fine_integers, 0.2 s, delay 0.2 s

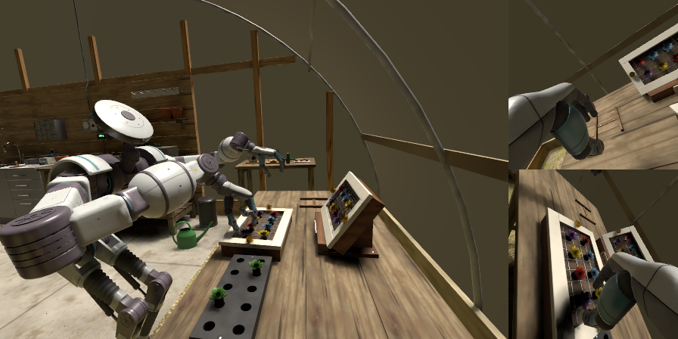R 720 -131 95, 23 -24 -94, 74 67 1, 32, tips 21 22 153, 21 94 154, 8 54 92. L 775 332 197, 34 5 -94, -93 -16 -34, 50, tips 21 -23 154, 33 -93 154, 9 -93 154. Base. Camera 950 -925 445, -22 96 -18, 98 21 -6
71984,-13147,9507,11391,25813,-1871,3176,2136,2203,15306,2146,9390,15434,849,5447,9169,77462,33193,19654,-21892,18410,-3264,5007,2093,-2280,15355,3337,-9341,15436,906,-9312,15449,0,0,0

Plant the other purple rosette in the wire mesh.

72372,-18345,14054,13969,24562,-1037,2855,2127,2546,15306,2149,9167,15434,847,5480,9184,77441,33195,19668,-21891,18411,-3267,5031,2109,-2263,15357,3335,-9347,15433,902,-9368,15444,2,3,0
